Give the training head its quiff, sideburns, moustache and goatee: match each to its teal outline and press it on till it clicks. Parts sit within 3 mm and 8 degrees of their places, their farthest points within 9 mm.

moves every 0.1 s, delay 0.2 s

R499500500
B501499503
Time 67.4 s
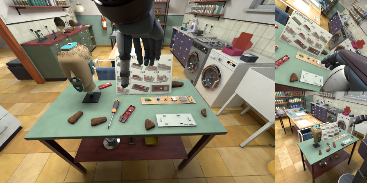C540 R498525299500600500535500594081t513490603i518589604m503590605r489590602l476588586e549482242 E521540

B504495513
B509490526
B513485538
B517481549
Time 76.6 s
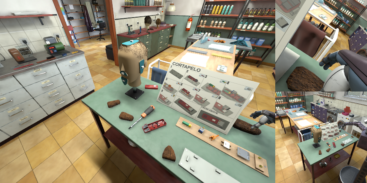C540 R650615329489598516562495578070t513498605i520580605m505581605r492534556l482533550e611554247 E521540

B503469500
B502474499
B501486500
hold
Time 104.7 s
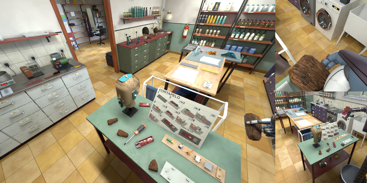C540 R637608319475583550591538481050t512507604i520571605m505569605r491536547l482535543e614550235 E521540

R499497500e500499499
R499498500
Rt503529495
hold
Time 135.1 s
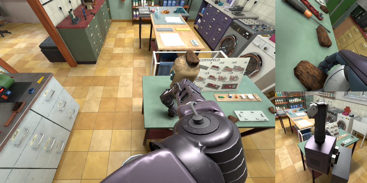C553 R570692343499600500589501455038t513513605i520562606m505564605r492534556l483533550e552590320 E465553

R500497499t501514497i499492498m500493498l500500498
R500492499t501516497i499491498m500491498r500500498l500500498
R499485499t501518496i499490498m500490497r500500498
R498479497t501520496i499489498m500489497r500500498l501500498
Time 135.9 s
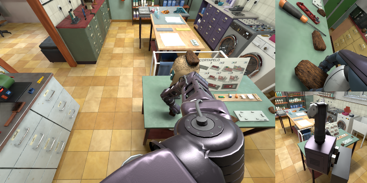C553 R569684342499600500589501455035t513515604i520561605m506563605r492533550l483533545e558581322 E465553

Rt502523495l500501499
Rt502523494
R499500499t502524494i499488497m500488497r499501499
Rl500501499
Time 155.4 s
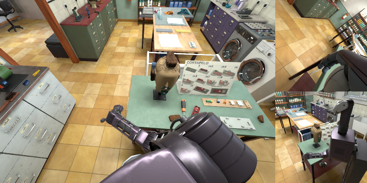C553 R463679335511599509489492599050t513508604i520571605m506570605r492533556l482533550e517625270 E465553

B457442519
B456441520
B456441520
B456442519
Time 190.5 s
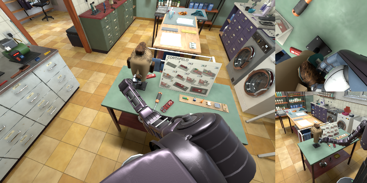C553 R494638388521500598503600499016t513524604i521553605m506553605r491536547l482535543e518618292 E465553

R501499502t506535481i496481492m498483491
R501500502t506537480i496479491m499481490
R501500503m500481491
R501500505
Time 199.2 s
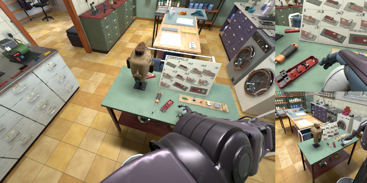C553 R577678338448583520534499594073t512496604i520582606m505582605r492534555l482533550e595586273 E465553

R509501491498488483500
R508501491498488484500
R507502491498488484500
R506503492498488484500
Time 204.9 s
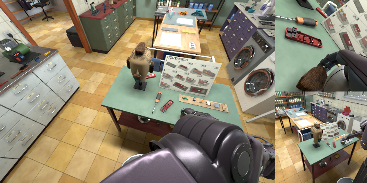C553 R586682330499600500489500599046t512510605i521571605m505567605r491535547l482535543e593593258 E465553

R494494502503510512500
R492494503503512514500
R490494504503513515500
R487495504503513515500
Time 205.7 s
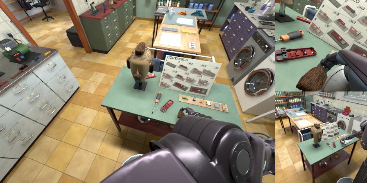C553 R580678333466593513520494598047t512510605i521571605m505567605r491536547l482535543e596589262 E465553

R481496507502512515500t504528494
R480497506502512516500
R479497507503512516500
R479498508503512516500
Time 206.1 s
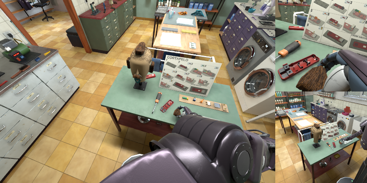C553 R572677336449583523537497593047t513510605i521571605m505567605r491536547l482535543e594592262 E465553

R478498508502512516500
R477498508502512515500
R477497508502512515500e488516494
R476497508502511516500e488515497
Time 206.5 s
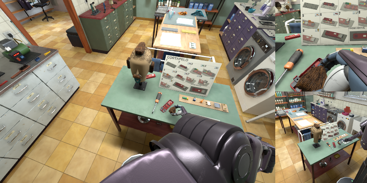C553 R564676339437569535552505585047t514510605i521571605m505566605r491536547l482535543e589598259 E465553

R476498508502511516500e486516497
R475498509502512516500e482519495
R475498509502512516500
R475498509501511516500
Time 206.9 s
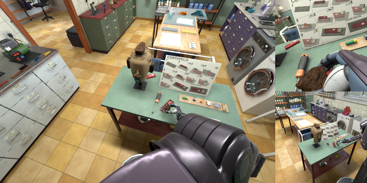C553 R555675343430553548563516576047t514510605i521571605m505566605r491536547l482535543e584605257 E465553

R475498508501511516500
R474497509501511516500
R475498509501511515500t501528494m501490498
R484498506501507509500
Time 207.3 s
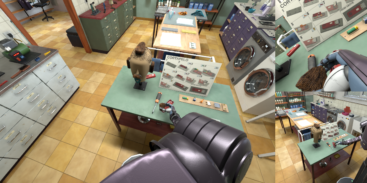C553 R545673347428535560570530565047t514510605i521571605m505566605r491536547l482535543e575612256 E465553

R493499502
hold
hold
R499500499500500500500
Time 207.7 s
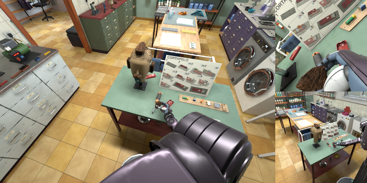C553 R540672349430527566571537560047t512510605i521571605m505567605r491536547l482535543e572615255 E465553

R497500500500501501500
R488499503500504507500
R479498507501508513500
R473497510501511516500t504528493i497482497
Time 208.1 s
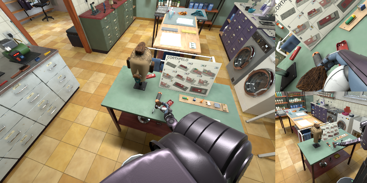C553 R539673349430526567571538559047t512510605i521571605m505567605r491536547l482535543e570615255 E465553

R473497510501511516500
R472497509500511516500
R473497509500511516500
R472496509500512516500
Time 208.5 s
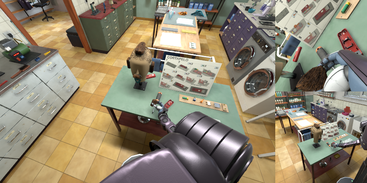C553 R530671353437510577569553549047t513510604i521571605m505567605r491536547l482535543e560621255 E465553

R472496509500512516500e475509507
R472496509500511516500e482505513
R472495509500511517500e486504517
R473495509500511516500e486503518
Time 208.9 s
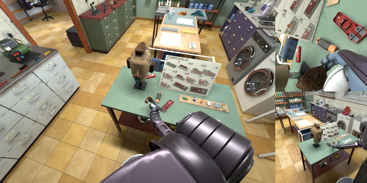C553 R519669357450497586562569538047t513510604i521571605m505567605r491536547l482535543e549625258 E465553

R472494509499511516500e485503519
R472493509499511516500e484501519
R472493509498511516500e483501520
R473493509498511516500e483500521
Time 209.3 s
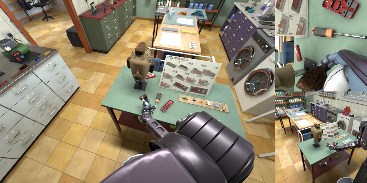C553 R509667361466488593549582529047t513510604i521571605m505567605r491536547l482535543e543626265 E465553

R473492509498511516500e483499521
R474491509498512516500e482498522
R474490509497512515500e480497521
R475489509496512515500e475497517
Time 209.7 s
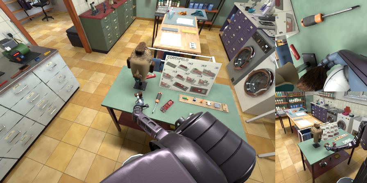C553 R499664365485484598533592520047t513510604i521571605m505567605r491536547l482535543e536625274 E465553

R476488509496513515500e470497512
R478488509496513514500e468496510
R480487510495514513500t502527494e468495512
R485488511495513511500
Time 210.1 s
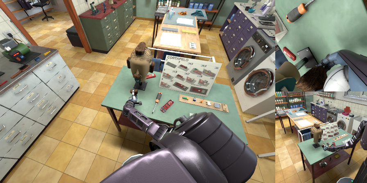C553 R490660369506489599515598510047t513510604i521571605m505567605r491536547l482535543e524624279 E465553

R490490511495511508500
R496493509496508505500
R500496507497506503500
R502497503
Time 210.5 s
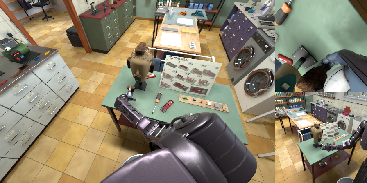C553 R485655373523498597502600502047t513510604i521571605m505567605r491536547l482535543e515621284 E465553

R501498500500501501500
hold
hold
R499500499
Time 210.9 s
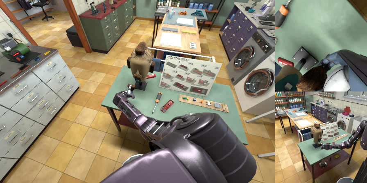C553 R486655375527500596500600500047t513510604i521571605m505567605r491536547l482535543e514621285 E465553

hold
R502499501
R509497503500499501500
R515496507500499502500
R518496511501498503500
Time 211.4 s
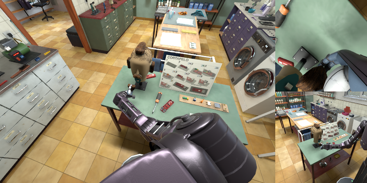C553 R487654376527500596499600500047t513510604i521571605m505567605r491536547l482535543e515621285 E465553

R518496515
R514496517501499502500
R510497516
R505499512
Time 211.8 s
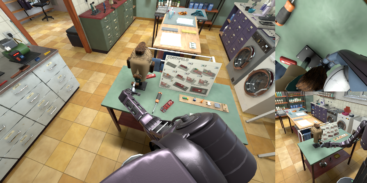C553 R494653382525500597496600501047t513510604i521571605m505567605r491536547l482535543e520621287 E465553

R503500508t501528494
R502499505
R501499503
R500499503
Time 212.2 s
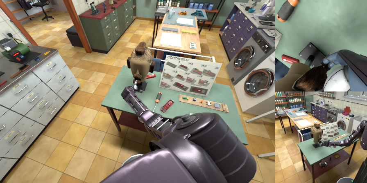C553 R496653386525500597496600501047t512510604i521571605m505567605r491536547l482535543e520619290 E465553

R500499503
R501499503
R501499502
R500499502
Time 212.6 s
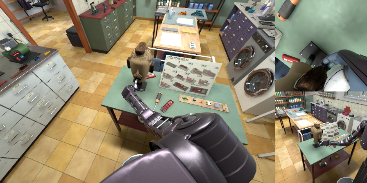C553 R496653388525500597496600501047t512510604i521571605m505567605r491536547l482535543e520619292 E465553

hold
hold
hold
hold
hold
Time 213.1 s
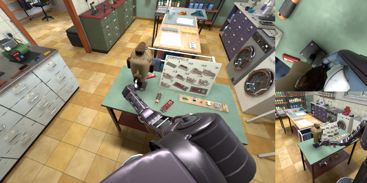C553 R496653388525500597496600501047t512510604i521571605m505567605r491536547l482535543e520619292 E465553

R500499498
hold
Rt504527494i497481497
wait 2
R500499500t504537489i497476496m500485495
R501499501t504539487i497475495m500484494
R501499502t504540487
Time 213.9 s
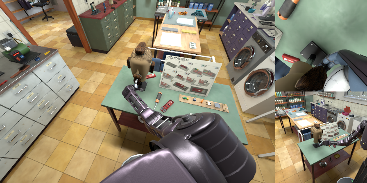C553 R496653388525500597496600501047t513510604i520571605m505567605r491536547l482535543e520619292 E465553

R501499503m501484495
R502499505
R503499508
R503499510
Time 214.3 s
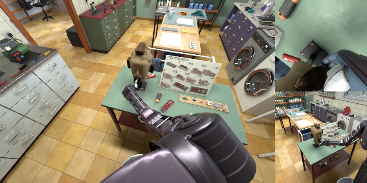C553 R497653389525500597496600501046t513510604i520571605m505567605r491536547l482535543e520618293 E465553

R504499512
R505499513
R505499514i498477496m499482495
hold
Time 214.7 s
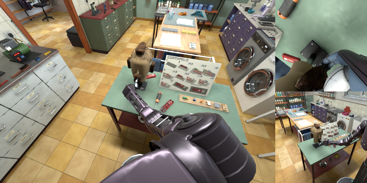C553 R497653391525500597495600501046t513510604i520571605m506567605r491536547l482535543e520618296 E465553

hold
hold
hold
R504499504e504499503
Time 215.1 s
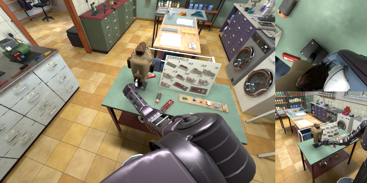C553 R497653392525500597495600501044t513511604i521571605m504564604r491536547l482535543e520617296 E465553

R502499499e505501499
R501500497
R501500495
R501499495
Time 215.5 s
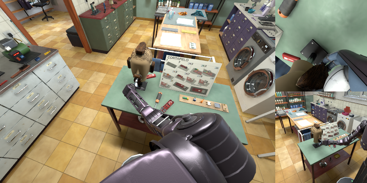C553 R497653390525500597495600501044t513511604i521571605m504564604r491536547l482535543e520618294 E465553

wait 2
R501500496t502530492i498482498m501488496
Rt500510499i499494500m500496499
R501500497t500499500i500501500m500501500
Rt500497500i500503500m500503500
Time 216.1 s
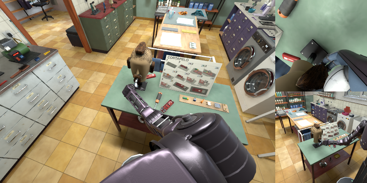C553 R497653389525500597495600501044t513511604i521572605m504564605r491536547l482535543e520618293 E465553

Rt500496500i500505500m500505500
R501500497t500487499i499510500m501513500r500500501l500500502
Rt500490500m502514500r500498505l500499503
Rt500494500i499502500m502509500r500499504l501498505
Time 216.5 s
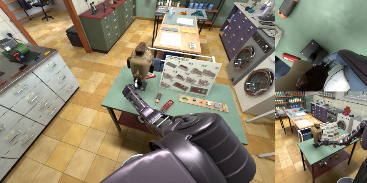C553 R497653390525500597496600501053t513507604i521576605m503569605r491536547l482535543e520618294 E465553

Rt500501500i500496500m501502500l500499503
R499499498t500502500m500498500r500498503l500500503
R498499496r500499503l500500501
R497499492i500499500m500499500l501500501
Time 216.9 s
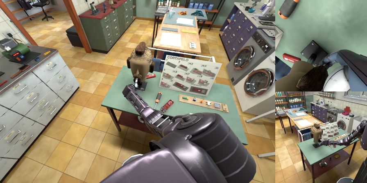C553 R497653389525500597496600501067t513500604i520579605m505579605r491535551l482533547e520618293 E465553

R496499487l501500501
R495499481r500500501
R493500476r500500501l500500501
R491499472
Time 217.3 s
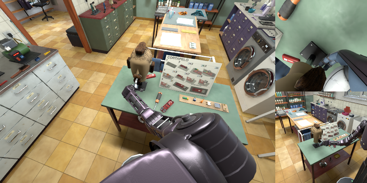C553 R496653386525500597496600501065t513500604i520578605m505578605r491533554l482533549e521620290 E465553

R490499470
R492499474
R495500481
R497500490
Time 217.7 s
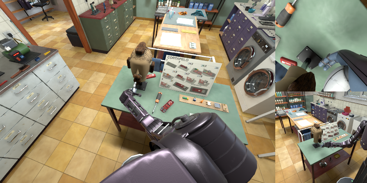C553 R493653375525500597496600501065t513500604i520578605m505578605r491533555l482533549e521623281 E465553

hold
hold
hold
hold
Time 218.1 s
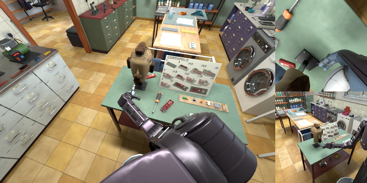C553 R492653372525500597496600501065t513500604i520578605m505578605r491533555l482533549e521624279 E465553

hold
hold
hold
hold
